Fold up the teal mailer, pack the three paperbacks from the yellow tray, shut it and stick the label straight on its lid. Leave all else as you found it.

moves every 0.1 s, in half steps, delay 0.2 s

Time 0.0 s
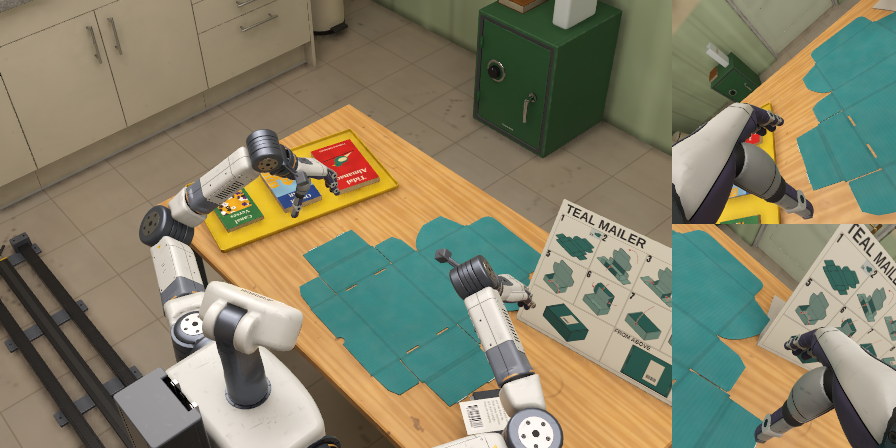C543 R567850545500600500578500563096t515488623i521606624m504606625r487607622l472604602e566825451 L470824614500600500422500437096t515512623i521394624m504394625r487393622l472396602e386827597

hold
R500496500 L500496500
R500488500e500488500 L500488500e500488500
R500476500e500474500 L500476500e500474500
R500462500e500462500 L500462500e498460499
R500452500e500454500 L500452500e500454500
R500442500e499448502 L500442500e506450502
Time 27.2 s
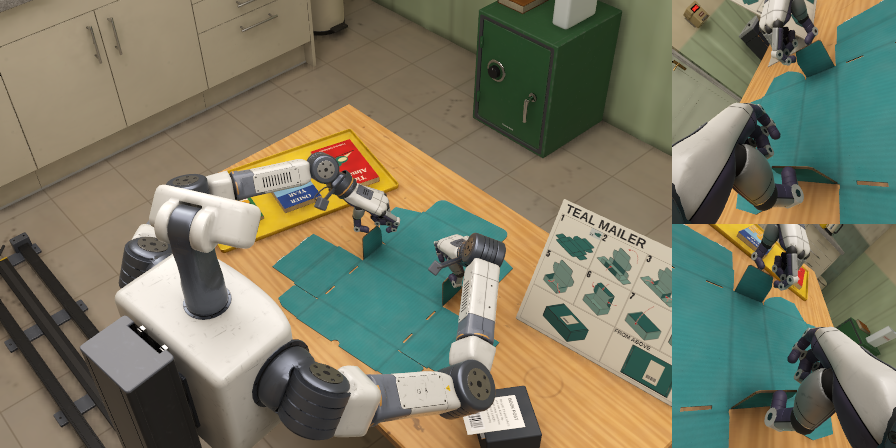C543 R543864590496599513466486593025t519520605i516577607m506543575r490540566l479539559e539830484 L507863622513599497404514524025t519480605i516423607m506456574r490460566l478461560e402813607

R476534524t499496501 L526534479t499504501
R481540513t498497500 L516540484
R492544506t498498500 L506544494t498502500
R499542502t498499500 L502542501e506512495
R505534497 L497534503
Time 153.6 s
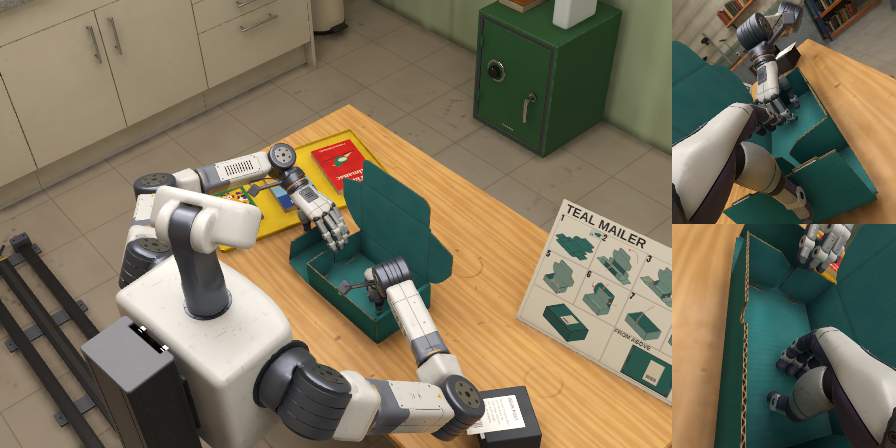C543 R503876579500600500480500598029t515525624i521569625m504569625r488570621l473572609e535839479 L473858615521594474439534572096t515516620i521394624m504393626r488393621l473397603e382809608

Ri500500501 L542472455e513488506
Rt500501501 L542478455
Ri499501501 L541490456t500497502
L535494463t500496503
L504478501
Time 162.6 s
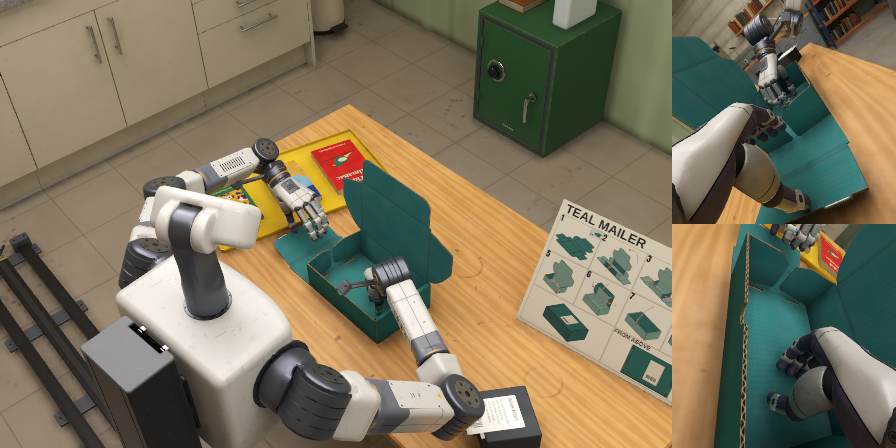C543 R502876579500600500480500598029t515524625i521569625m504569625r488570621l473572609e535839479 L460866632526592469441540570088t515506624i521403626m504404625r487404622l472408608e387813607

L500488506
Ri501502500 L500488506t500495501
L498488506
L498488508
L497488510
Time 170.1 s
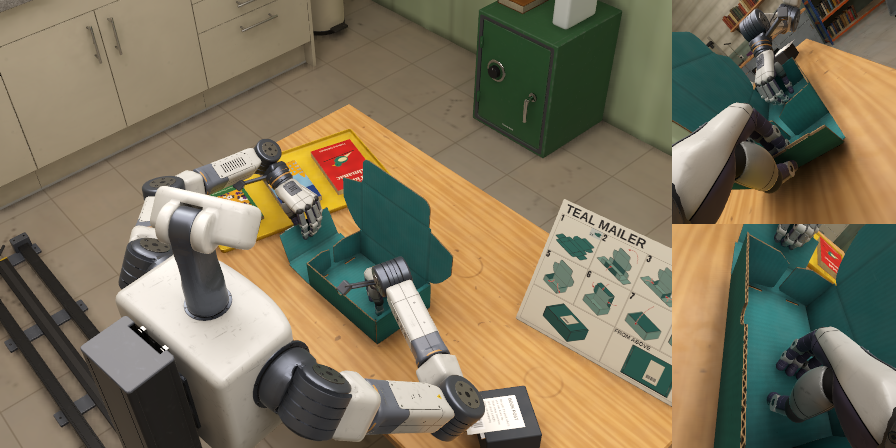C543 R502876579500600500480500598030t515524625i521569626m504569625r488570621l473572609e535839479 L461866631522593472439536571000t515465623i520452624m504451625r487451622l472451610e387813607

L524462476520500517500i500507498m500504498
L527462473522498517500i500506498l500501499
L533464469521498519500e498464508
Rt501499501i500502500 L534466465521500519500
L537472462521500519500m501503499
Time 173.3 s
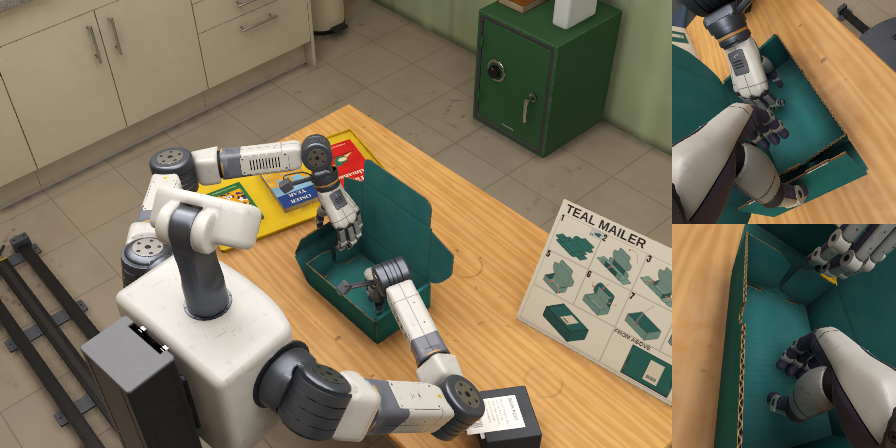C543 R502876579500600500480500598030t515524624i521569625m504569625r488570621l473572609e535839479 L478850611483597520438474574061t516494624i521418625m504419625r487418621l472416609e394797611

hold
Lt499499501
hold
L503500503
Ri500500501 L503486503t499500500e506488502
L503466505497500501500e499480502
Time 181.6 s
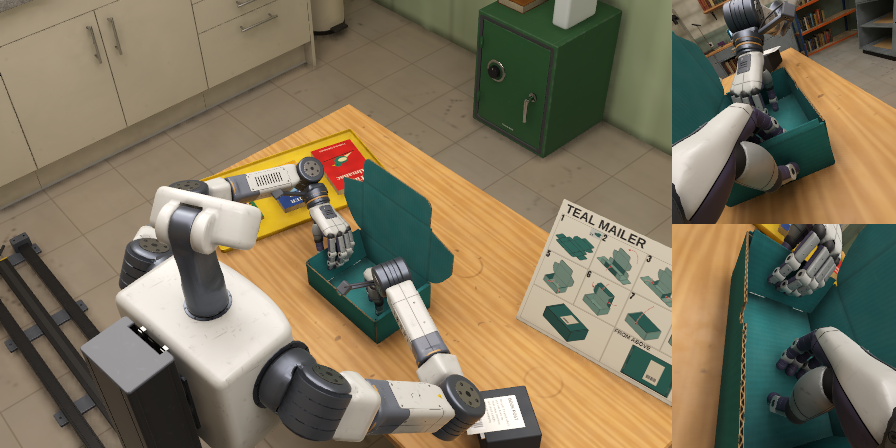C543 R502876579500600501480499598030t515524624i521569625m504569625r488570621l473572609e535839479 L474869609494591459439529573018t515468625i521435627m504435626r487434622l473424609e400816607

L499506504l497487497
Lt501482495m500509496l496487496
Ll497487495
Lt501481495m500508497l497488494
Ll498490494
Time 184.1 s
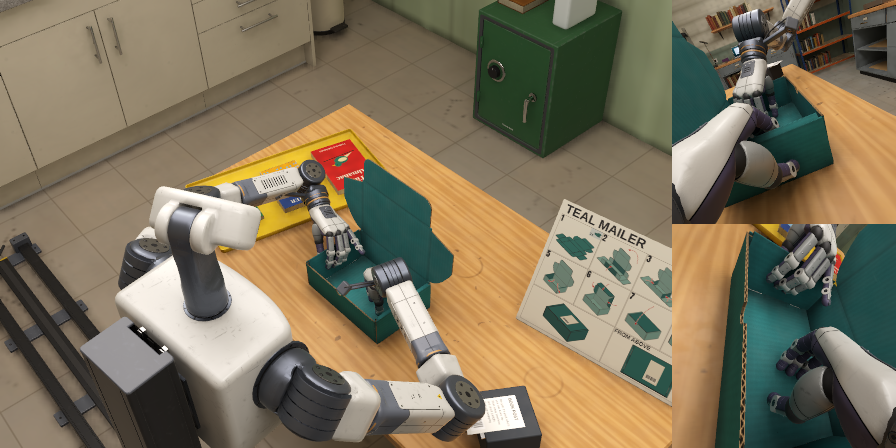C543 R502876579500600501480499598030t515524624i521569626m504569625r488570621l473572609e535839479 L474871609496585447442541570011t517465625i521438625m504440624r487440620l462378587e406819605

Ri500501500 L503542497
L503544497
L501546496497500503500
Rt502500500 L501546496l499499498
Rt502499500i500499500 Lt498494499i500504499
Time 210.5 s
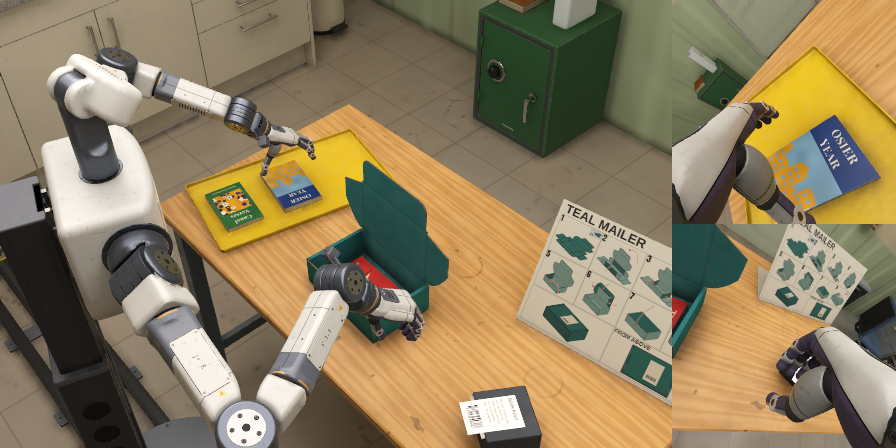C543 R510823514500600500593500536030t516524625i521569625m504569625r488570621l473572609e450784431 L448858691500600500410500457096t515524616i521382617m504382618r488382614l472385594e350777688

L500518500
L500536500
L500554500
L502562501
L500562500
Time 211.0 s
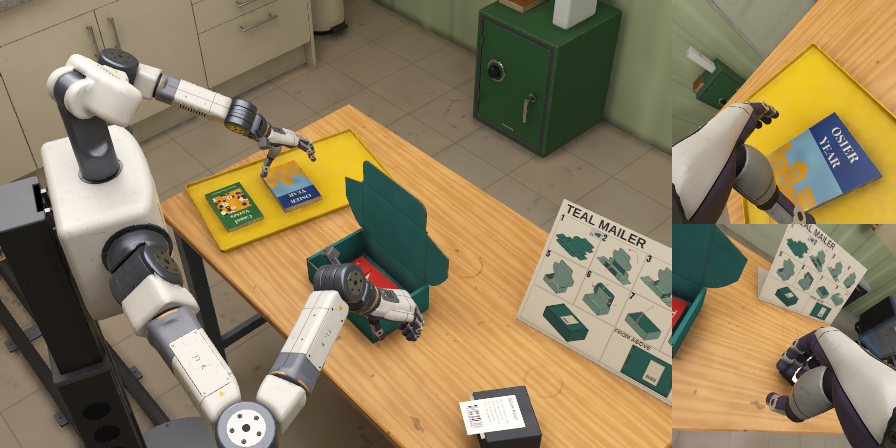C543 R510823514500600500593500536030t516524625i521569625m504569625r488570621l473572609e450784431 L448862691500600500410500457096t515524616i521382617m504382618r488382614l472385594e352779688

L500552500e521520498
L500540500
L500530500
hold
L500506500
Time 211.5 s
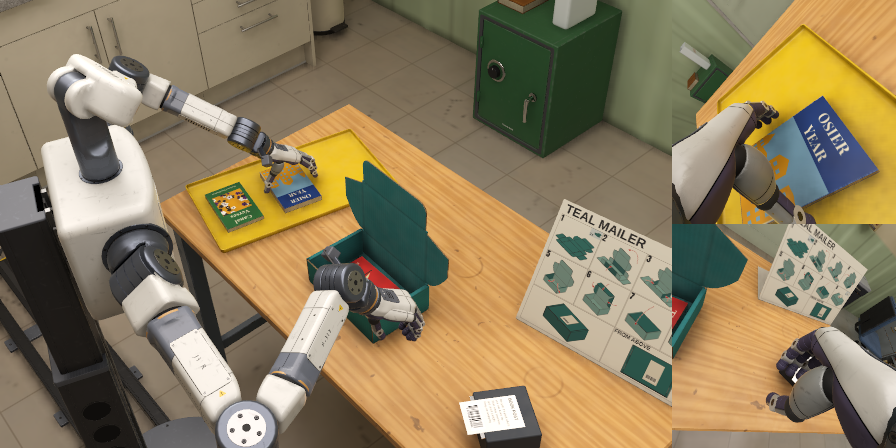C543 R510823514500600500593500536030t516524625i521569625m504569625r488570621l473572609e450784431 L448875691500600500410500457096t515524616i521382617m504382618r488382614l472385594e356783687

hold
L500500500
hold
Lt500492505i500513507m500512507r500511507l500511508
Lt500488507
Li500513507m500512506r500511506l500511507
Li500511503m500513502r500512502
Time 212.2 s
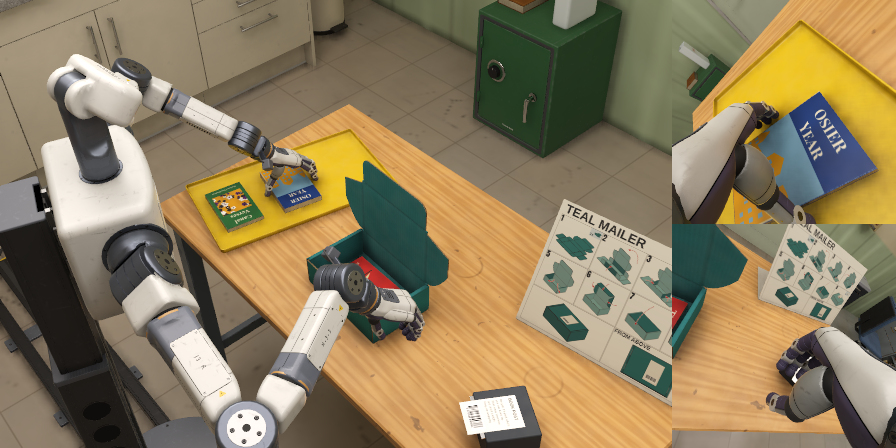C543 R510823514500600500593500536030t516524625i521569625m504569625r488570621l473572609e450784431 L448877691500600500410500457096t515521619i521388621m504387622r488386618l472391599e356784687

Lt500493503i500501501m499500500r500505501
Lt500485505i500504501m500498500r500502501l499497499
Lt500476506i500505501m500498500
Lt500476506i500509502m500504500r500502501
Lr500502500
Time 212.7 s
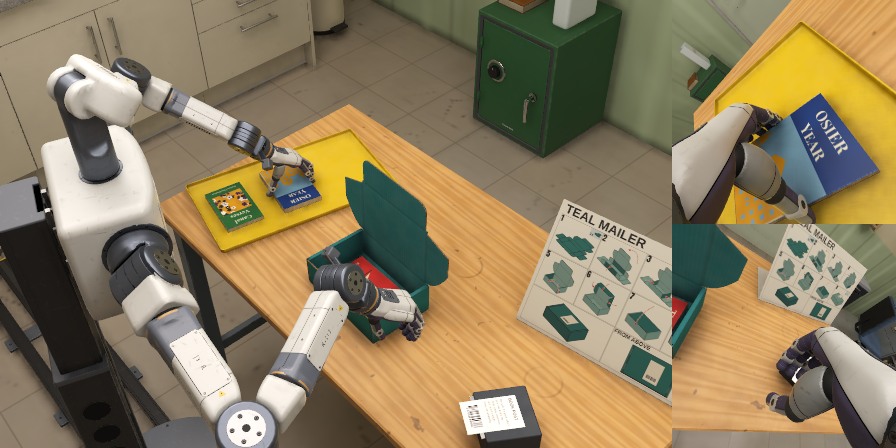C543 R510823514500600500593500536030t516524625i521569625m504569625r488570621l473572609e450784431 L448876691500600500410500457096t515519621i521392623m504393625r488395621l473401605e356784687

Lt500484506i500507502m500501500r500501500
Lt500488505i500504501m500499500
hold
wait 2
L500496500
L500476500
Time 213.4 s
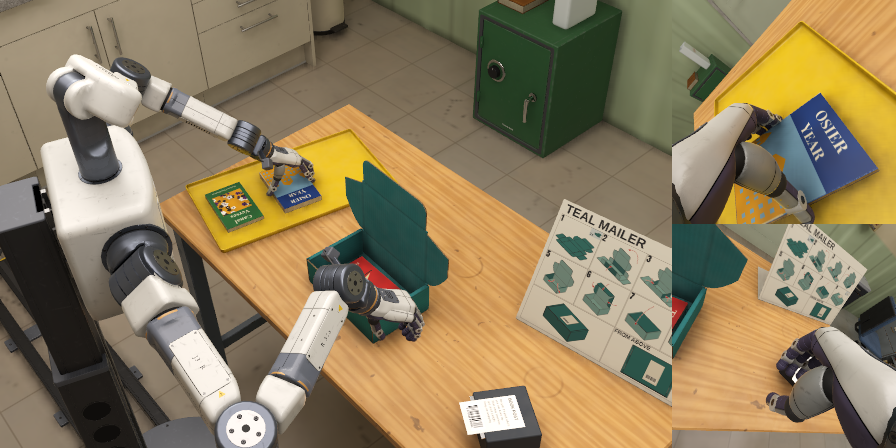C543 R510823514500600500593500536030t516524625i521569625m504569625r488570621l473572609e450784431 L448876691500600500410500456096t515518620i521391623m504393624r488394621l472398603e356784687

L502448501
L502424501t499491503m500501500r500502501
L499410491t500492502i500502500m500505501l501503502
L498404474500498500500t500493502i500501500r500501500
L499424464t500498500m500507501r500504500l500501501
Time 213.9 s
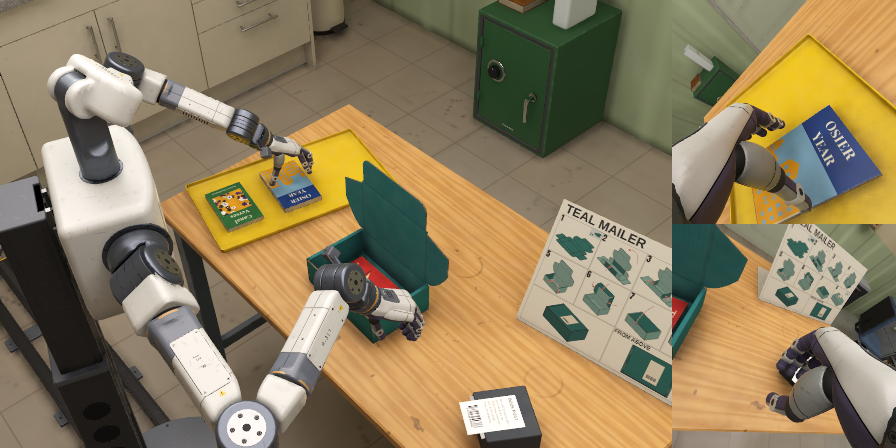C543 R510823514500600500593500536030t516524625i521569625m504569625r488570621l473572609e450784431 L448865691500600500410500456095t515506624i521399626m504393624r488395622l472398603e353780688

L502460475i501498499m500505500l500502501
Lm500505500r500504500
Lr500504500
L500500500t500501499i500496498
L499502502t500512496i500486495m500487498r500488498l501494496
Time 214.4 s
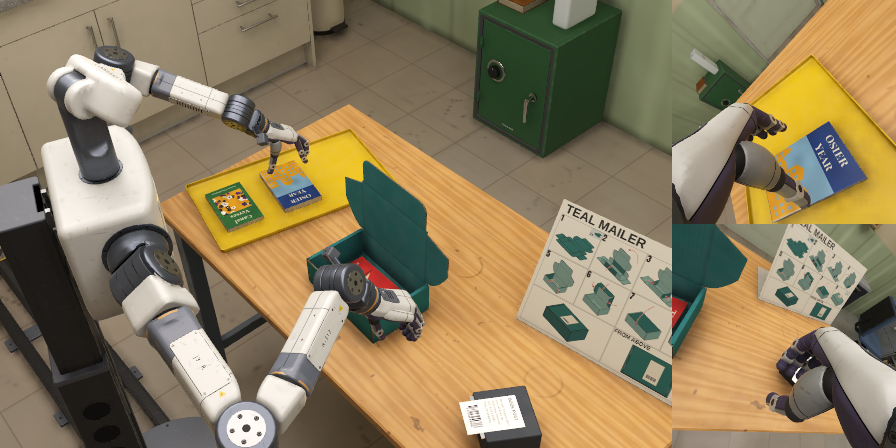C543 R510823514500600500593500536030t516524625i521569625m504569625r488570621l473572609e450784431 L448853686500600500410500456084t515502626i521405627m504402625r488401622l472402606e349775688

L500510506t500520493i500479491m500480493r500479492l500482488
L500524515t500519492i500481492m500481493
L500536519500502500500i500486493l499489492
L499540523i500492495
L500534521i500492494
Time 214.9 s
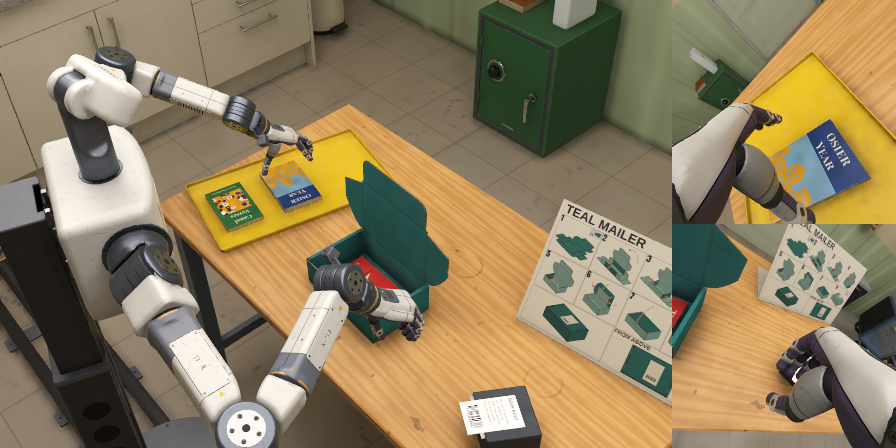C543 R510823514500600500593500536030t516524625i521569625m504569625r488570621l473572609e450784431 L448857688500600500410500456096t515523617i521388621m504382619r488382614l472385594e350777688

L499526516
hold
Li500500499
L500500500
Li500502501
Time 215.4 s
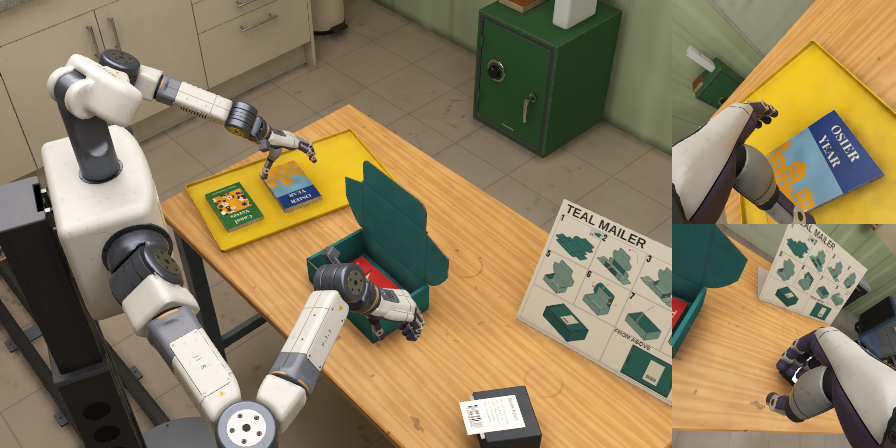C543 R510823514500600500593500536030t516524625i521569625m504569625r488570621l473572609e450784431 L448862691500600500410500456096t515524616i521381616m504381618r488381614l472385594e351778688

hold
L500514500
L500534500
L501554498
L500560500
L500554500500498500500
L500544500
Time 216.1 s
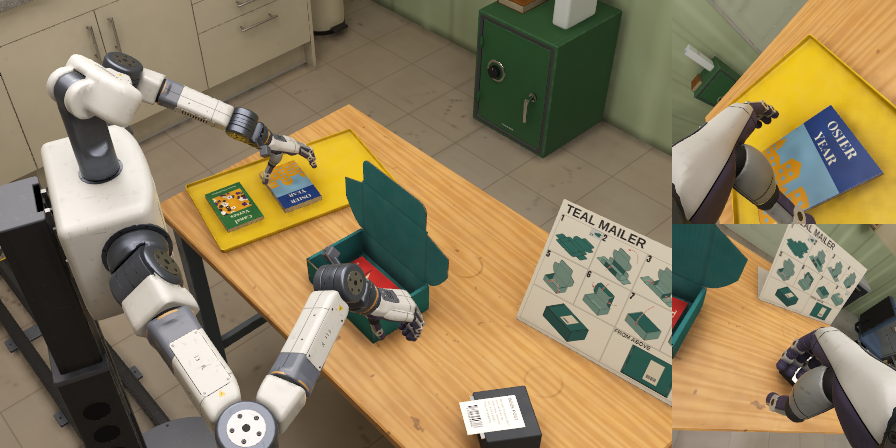C543 R510823514500600500593500536030t516524625i521569625m504569625r488570621l473572609e450784431 L448868691500600500410500456096t515524616i521382617m504381618r488381614l472385594e353781688

L500526500
hold
hold
L500500500
hold
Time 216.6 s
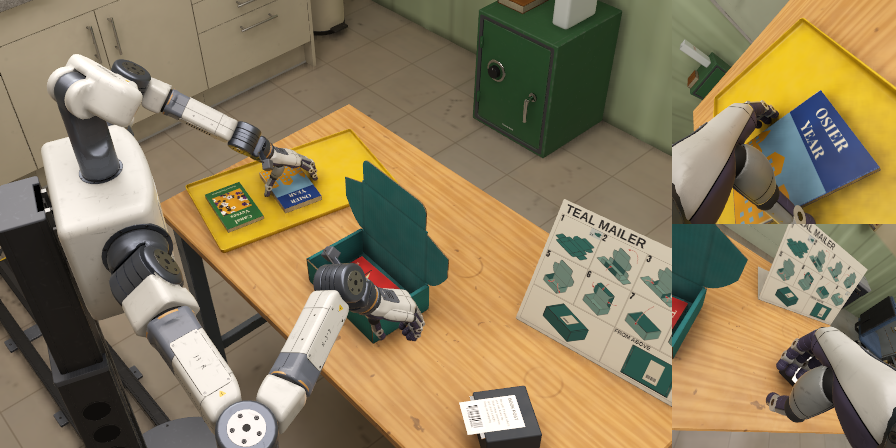C543 R510823514500600500593500536030t516524625i521569625m504569625r488570621l473572609e450784431 L448877691500600500410500456096t515524616i521382617m504381618r488381614l472385594e356785687

Lt500496503i500508505m500509505r500507505l500508506
Lt500488507i500512507m500513507r500511507l500511508
Li500512507m500513506r500511507l500511508
Lt500491504i500511504m500513503r500512504l500509506
Lt500497501i501500500m500513502r500512501l500508504
Lt500490503i500504501m500499499r500499500l500501501
Lt499481506i500504502m500499500r500501500
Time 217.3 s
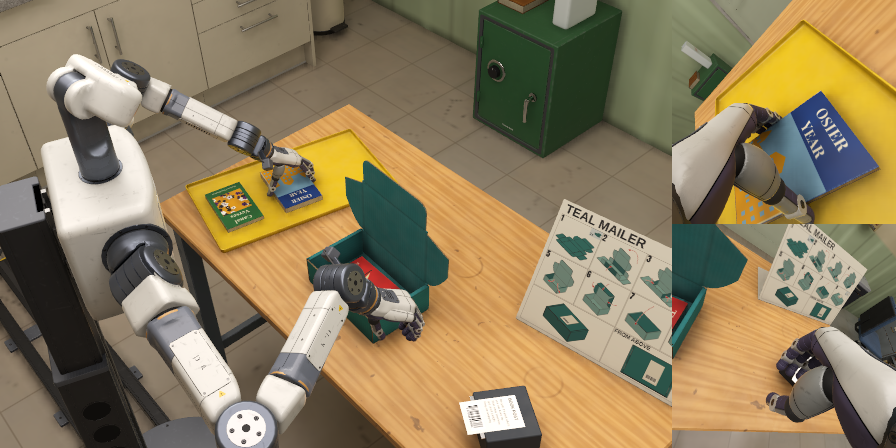C543 R510823514500600500593500536030t516524625i521569625m504569625r488570621l473572609e450784431 L448877691501600500410501456096t515518621i521393623m504394624r488394621l472398604e356785687

Lt499474506i500509503m500499500r500502501
Lt499477505m500503501r500504501
Lt499479505i499512504m500505501
Lr501505502
hold
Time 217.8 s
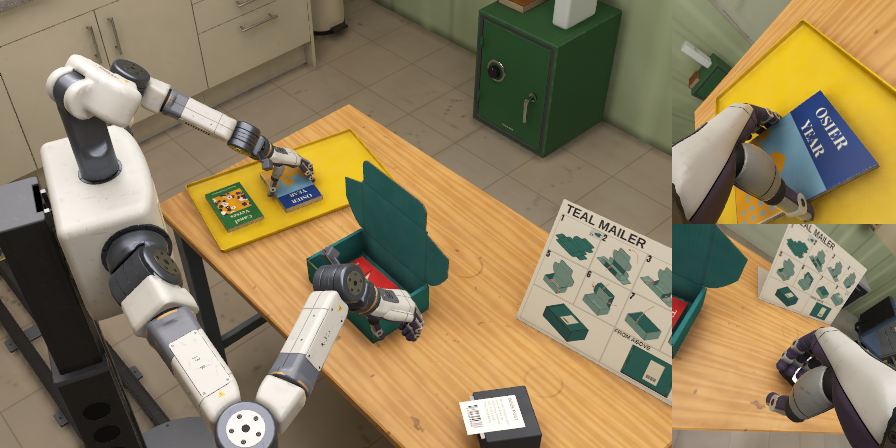C543 R509823514500600500593500536030t516524625i521569625m504569625r488570621l473572609e450784431 L448877691500600500410500456096t515514622i521390623m504392624r487393621l472398604e356785687

hold
Lm500504501r500503501
L499500502
L499482502
L499458502
L500428500
L500410494
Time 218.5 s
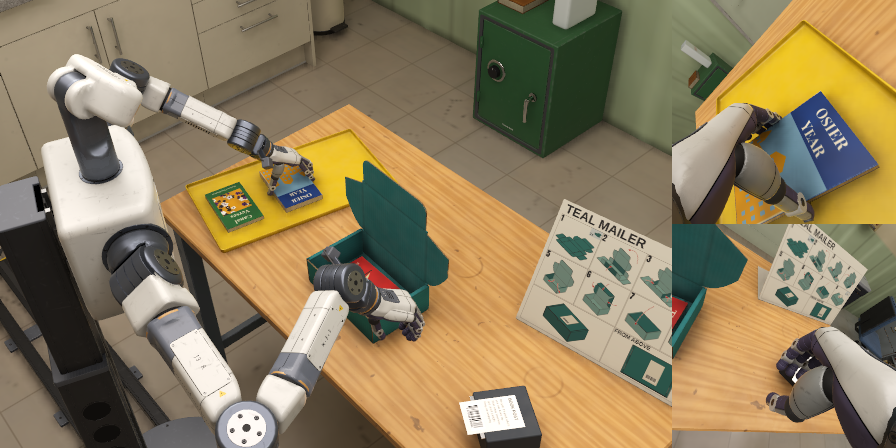C543 R510823514500600500593500536030t516524625i521569625m504569625r488570621l473572609e450785431 L448875691500600500410500456096t515515622i521390623m504392624r487393621l472398604e355785687

L501400477t498481505i500513504
L499408456500498500500
L499440424499494502500
L500472401499492502500
L500492387500492500500e529516503
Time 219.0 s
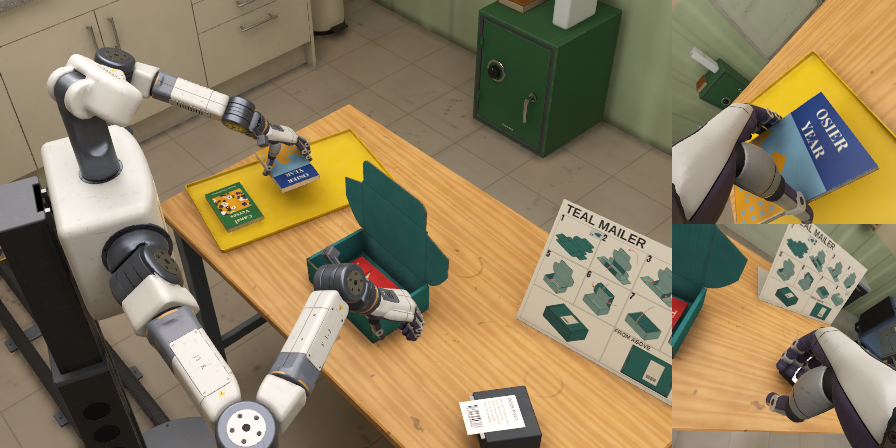C543 R510823514500600500593500536030t516524625i521569625m504569625r488570621l473572609e450784431 L448853686500600500411500455096t514516622i521391623m504392624r487393621l472398604e349776688

L499500384500492500500e541520503
L499500384500492500500e551532499
L503502385497492501500e563544495
L513502387497492501500t501480505i499511503m501504500r501503501e577556489
L527502389500492500500e596560482
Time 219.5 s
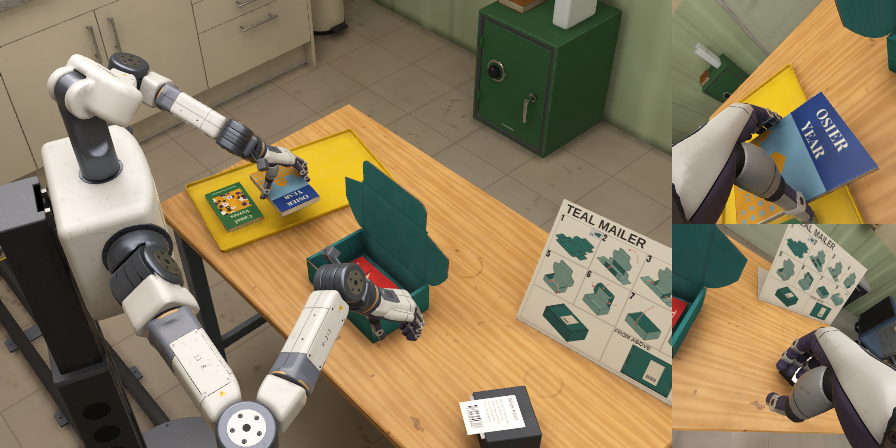C543 R510823514500600500593500536030t516524625i521569625m504569625r488570621l473572609e450785431 L448851658500600500415500448096t514515622i521391623m504392624r487393621l472398604e357781688

L542502396500494500500e608560471
L555500398500494500500e618560460
L566498405e619554448
L573498410500496500500e617544441
L575498410500496500500e613536435
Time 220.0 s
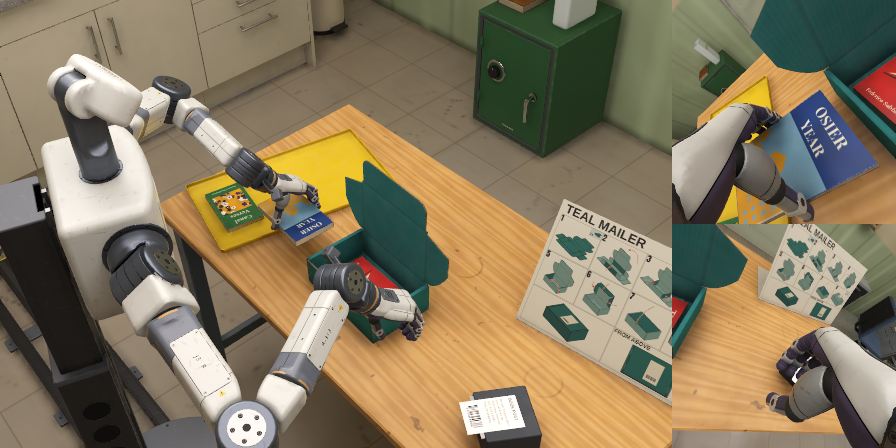C543 R510823514500600500593500536030t516524625i521569625m504569625r488570621l473572609e450785431 L459852629500600500418500442096t515514622i521391623m504392624r488392621l472398604e386798680

L574500412500496500500e605532428
L574500412500494500500e598526422
L574498412e594518416
L575500415500496500500e585512416
L576502419500496500500t499481504i500512504m500505501r500504501e575508415
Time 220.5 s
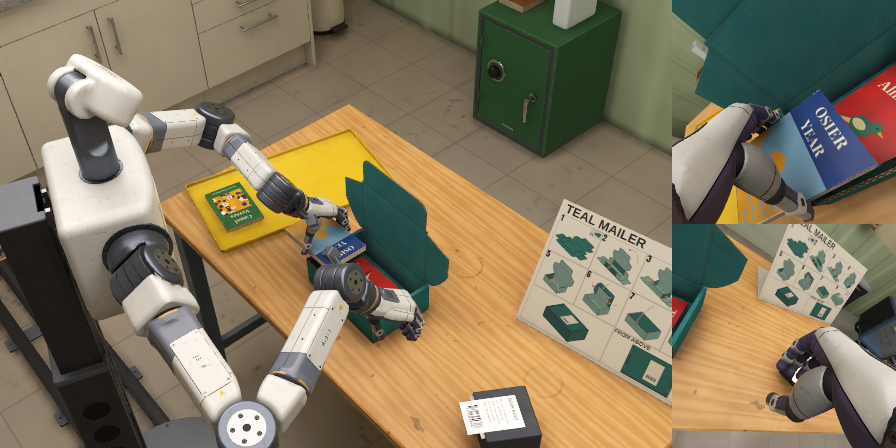C543 R510823514500600500593500536030t516524625i521569625m504569625r488570621l473572609e450785431 L476852609500600500421500439096t515514622i521391623m504392624r488392621l472398604e408805666

L575504429e564504418
L569506442e550500430
L558508457e538498445
L543506472
L523504488501500498500
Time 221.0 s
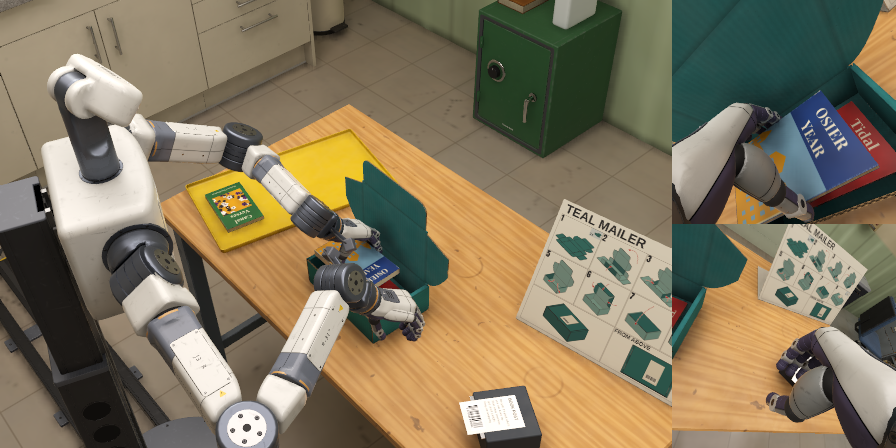C543 R510823514500600500593500536030t516524625i521569625m504569625r488570621l473572609e450784431 L496854590499600500422499437096t515514622i521391623m504392624r488392621l472398604e428806643

L508500496
hold
hold
L499514504500506500500
L500530506500510500500
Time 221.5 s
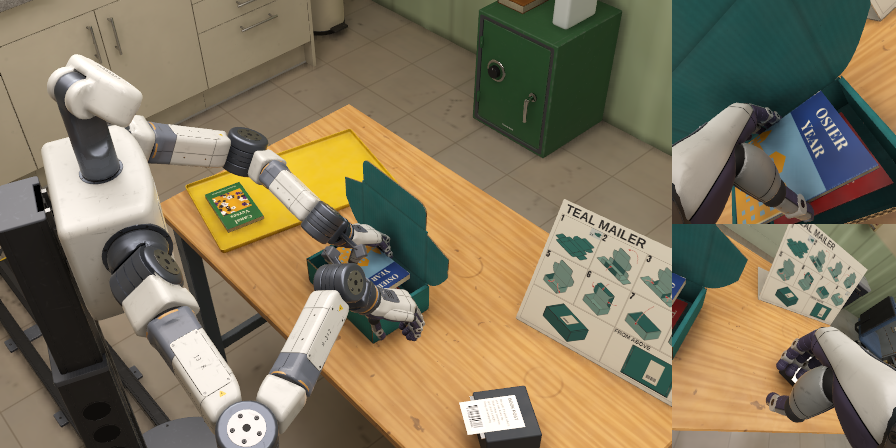C543 R510823514500600500593500536030t516524625i521569625m504569625r488570621l473572609e450785431 L499854588500600500422500437096t515514622i521391623m504392624r488392621l472398604e429806640

L498552506
L499562504
L498564499e490520493
L500554500
L500542500
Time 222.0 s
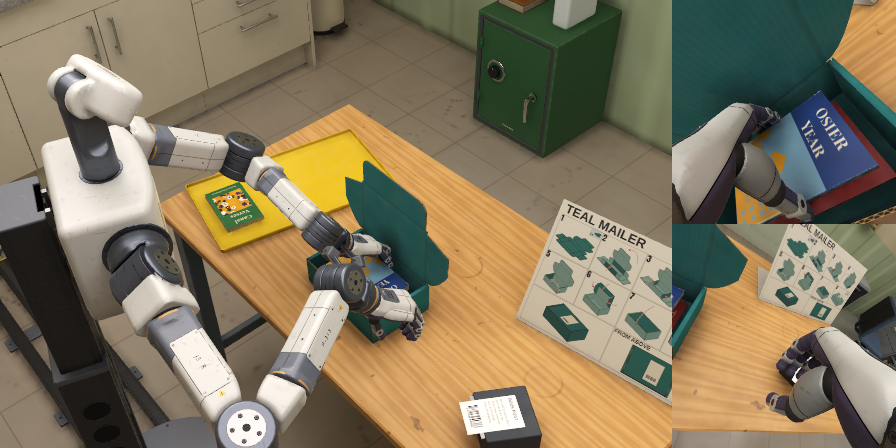C543 R510823514500600500593500536030t516524625i521569625m504569625r488570621l473572609e450785431 L498867589500600500419500441096t515514622i521391623m504392624r488392621l472398604e426811640

L500530500
L498516499
Lt499482505i499513504r501504501
hold
hold
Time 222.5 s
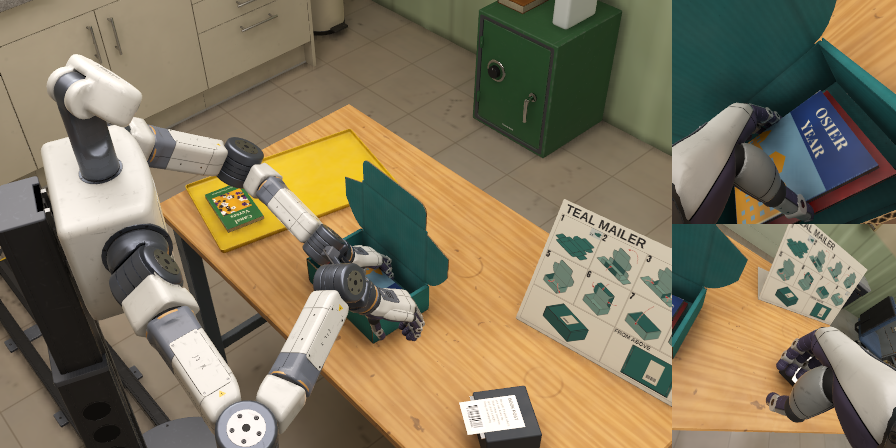C543 R510823514500600500593500536030t516524625i521569625m504569625r488570621l473572609e450784431 L499873589500600500419500441096t515515622i521391623m504392624r488392621l472398604e425813638

hold
L500500500500500500500
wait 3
L500500500
hold
hold
Lt501481505m500504501
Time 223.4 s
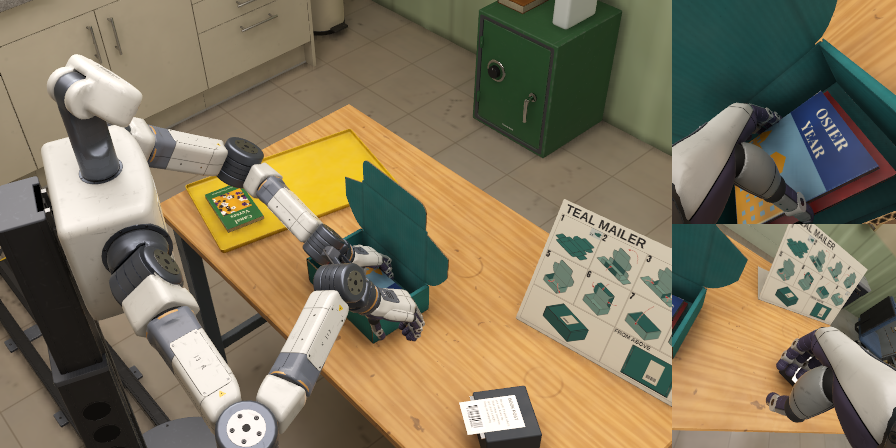C543 R510823514500600500593500536030t516524625i521569625m504569625r488570621l473572609e450785431 L499872589500600500419500441096t514516622i521391623m504393624r488393621l472398604e425813639

Lt501487504i499508503m500503501r500502501
Lt500496501i500502501m500501500r500501500
Lt500502499i500499499m500499499r500499499l500499499
Lt499504498i500497498m500496498r500496498l500496498
Li500494497m500496498r500495498l500496497
Lm500498499
Lt500501499i500494496
Li500497498r500499499l500498499
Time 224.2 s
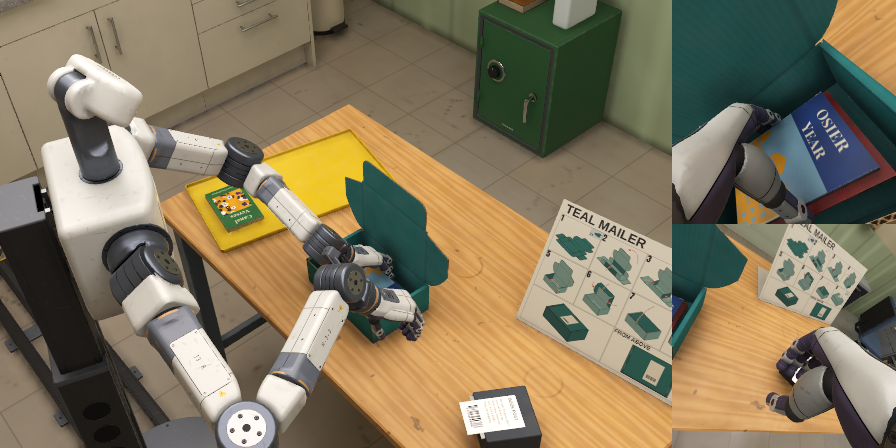C543 R510823514500600500593500536030t516524625i521569625m504569625r488570621l473572609e450785431 L499872589501600500419500441096t514519620i521389622m504389623r488389620l472395602e425813639

Lt501500500i500498499l500497499
Lt501499500m500499500
L500496500l500499499
L498482499i500499499l500499499
L497464501t500499500l500497498
L498440499l500498498
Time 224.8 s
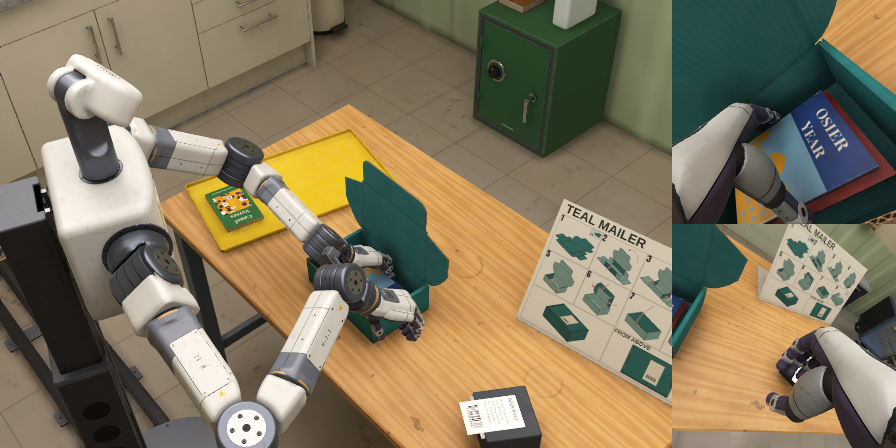C543 R510823514500600500593500536030t516524625i521569625m504569625r488570621l473572609e450785431 L499872589500600500419500441096t515519619i521387621m504388623r488387618l472393600e426812639

L493424502l500498498
L475420513l500499499e501468536
L452432531499502502500
L433460552
L420484567499502502500
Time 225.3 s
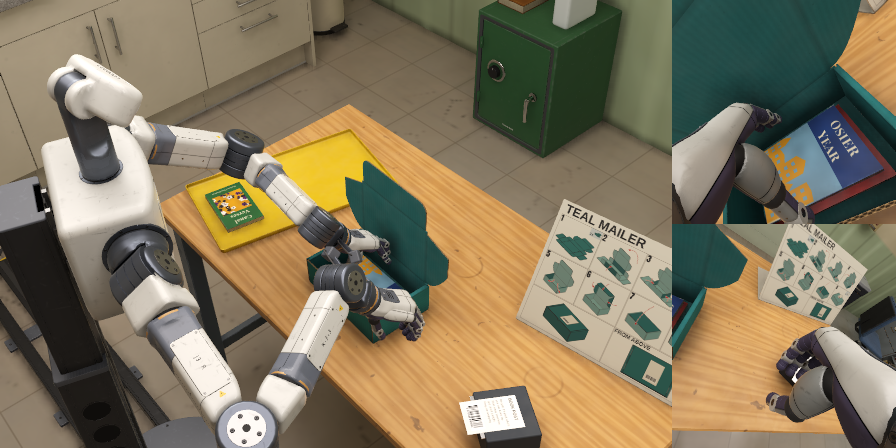C543 R510823514500600500593500536030t516524625i521569625m504569625r488570621l473572609e450785431 L496858590501600500419500441096t515518620i521391623m504388623r488387618l472391599e426808643

L418502575
L419506577500504500500e422490580
L421506578e416482580
L421506578499504502500e409480574
L423508578499504502500e403478568
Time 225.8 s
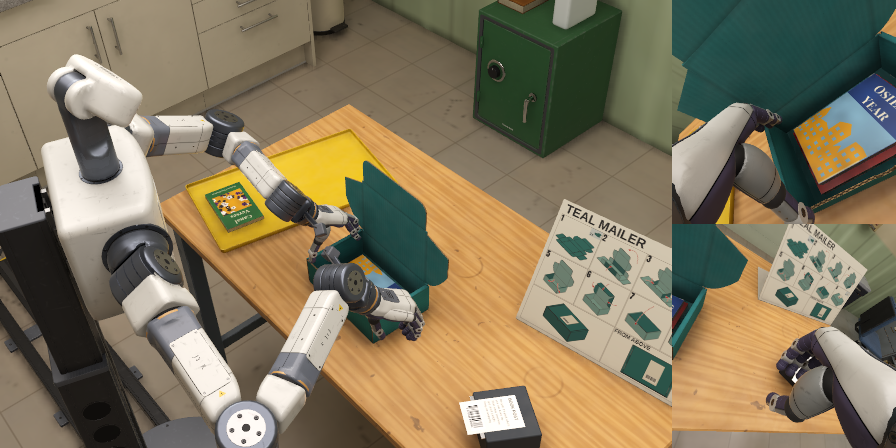C543 R510823514500600500593500536030t516524625i521569625m504569625r488570621l473572609e450784431 L476853608501600500418501443096t515518620i521391623m504388623r488387618l472390598e407805666

L422508580499506502500e397468566
L422508580
L421506582502504501500
L422506580500504500500
L421506578500504500500
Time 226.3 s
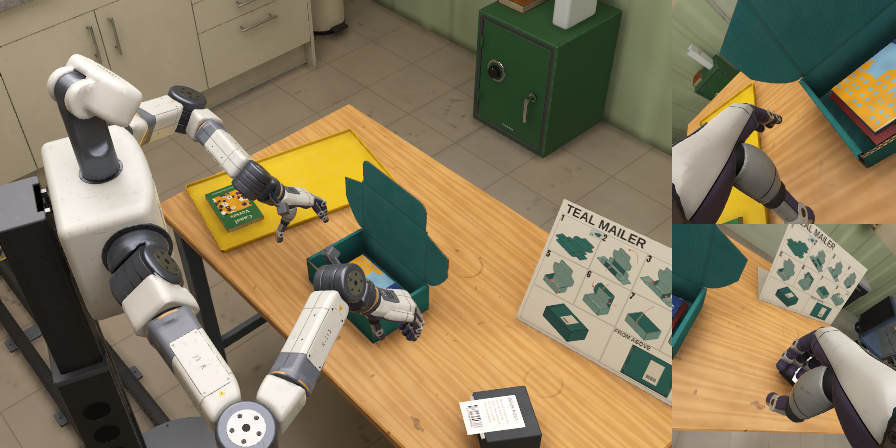C543 R510823514500600500593500536030t516524625i521569625m504569625r488570621l473572609e450784431 L456855628500600500416500446096t515518620i521391623m504388623r488387618l472390598e381797682

L423506578500504500500
L422506580500504500500
L423508578500504500500
L422508580500504500500
L422506580500504500500
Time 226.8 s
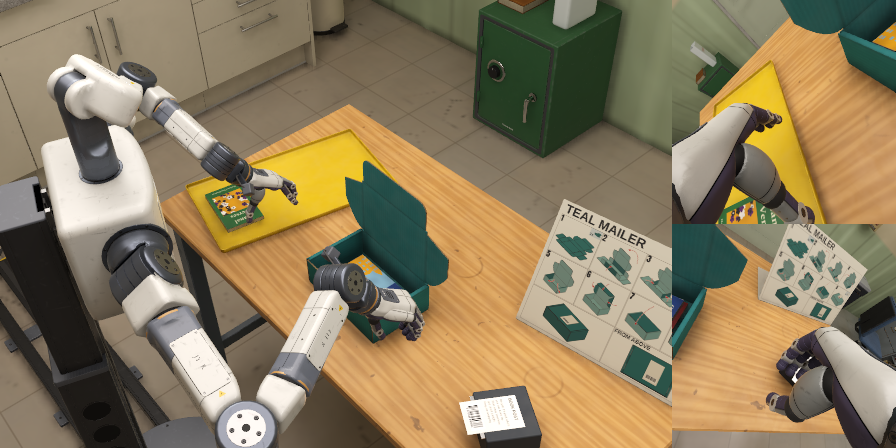C543 R510823514500600500593500536030t516524625i521569625m504569625r488570621l473572609e450784431 L438856646500600500414500449096t515518620i521391623m504388623r488387618l472390598e357785687

L423506578500504500500
L426506573499504502500
L435506565
L450504551500502500500
L462504540500502500500e468472483
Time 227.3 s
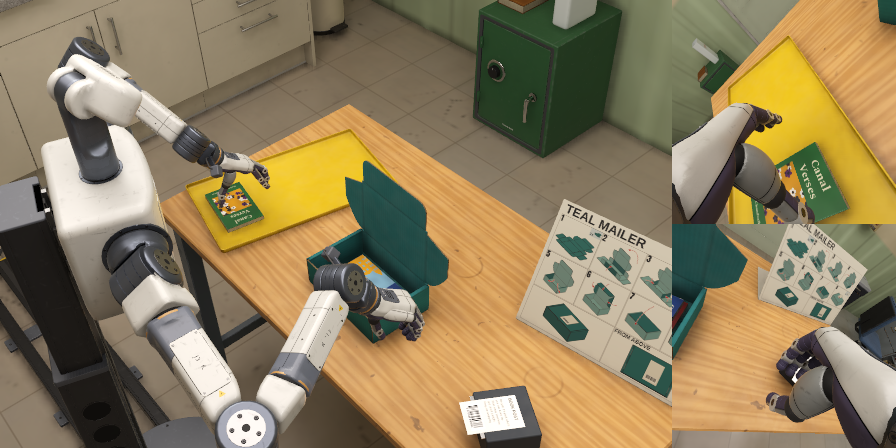C543 R510823514500600500593500536030t516524625i521569625m504569625r488570621l473572609e450784431 L417858667500600500412500453096t515518620i521391623m504388623r488387618l472390598e331763683

L481502521
hold
hold
L500502500i501495497
L500516500t500504498i501494496m500496497r500497498l500497498
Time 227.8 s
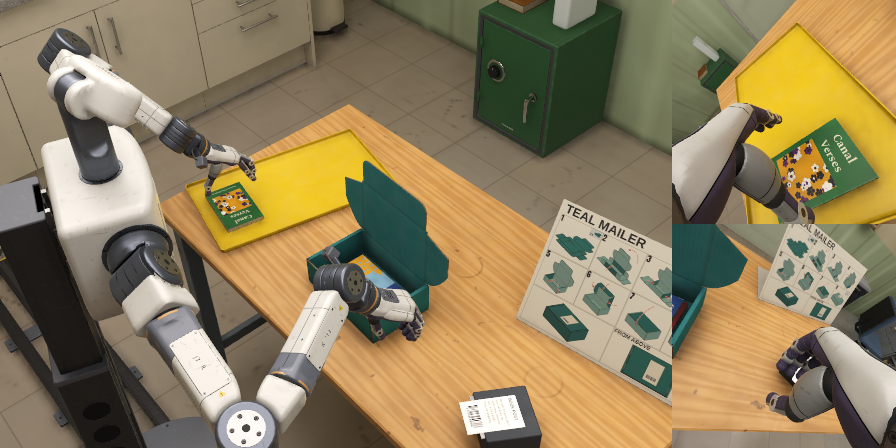C543 R510823514500600500593500536030t516524625i521569625m504569625r488570621l473572609e450785431 L411858673500600500411500454096t515518620i521390623m504388623r488387618l472390598e326759681

L500532500i500494496
L500550500i500494496r500497498
L500562500i500495496
L500560500i500496497
L500552500i500496497
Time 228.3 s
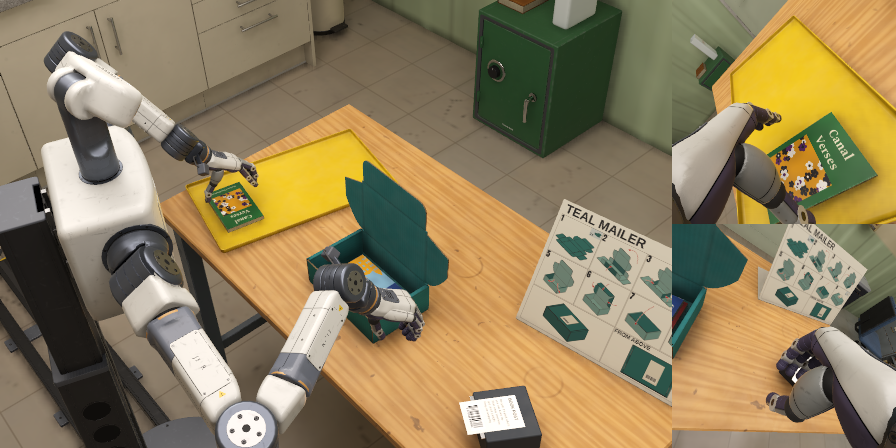C543 R510823514500600500593500536030t516524625i521569625m504569625r488570621l473572609e450785431 L411866673500600500411500454096t515522618i521388621m504384620r488384616l472387596e329762682

L500540500i500496497
L500530500i501496497
L500516500i501496497
Li501497497
Li500497497
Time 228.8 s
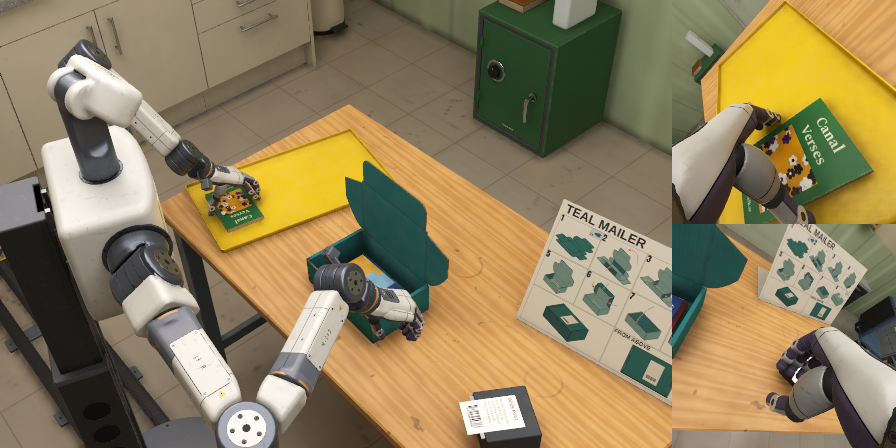C543 R510823514500600500593500536030t516524625i521569625m504569625r488570621l473572609e450785431 L411876673500600500411500454096t515522618i521388621m504384620r488384616l472387596e335769685

Li500496497
Li500496497
Lt500490506i500518504m500512506r500512505l500510507
Lt500488506
Lt500488506i500515503m500511505r500511504l500511507
Lt500499500i500493498m500512501r500509502l501510505
Lm500512501r500507501
